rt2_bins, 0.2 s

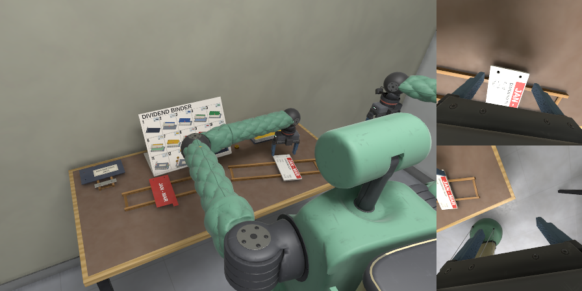R 550 -527 288, 0 0 -100, 0 -100 0, 110. L 754 -225 53, 0 0 -100, -14 -99 0, 101. Base. Camera -267 434 996, 75 -23 -61, -28 -96 2

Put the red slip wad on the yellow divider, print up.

0 128 128 128 128 128 128 0 128 128 120 128 128 128 20 128 128 128
